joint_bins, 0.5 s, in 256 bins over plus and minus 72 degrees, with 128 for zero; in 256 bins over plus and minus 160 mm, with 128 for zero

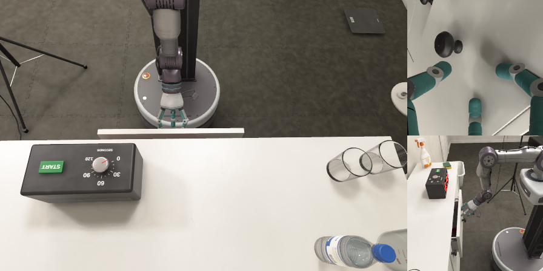R joints 0 82 108 -51 0, 500 -2 155, 66 0 -75, 75 0 66, 51, tips 0 -34 123, 27 15 123, -27 16 123. Torso joints 668. Camera 851 36 908, -39 8 -92, 4 100 7

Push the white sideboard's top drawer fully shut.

128 129 114 140 128 133 128 128 128 130 129 128 126 129 128 128
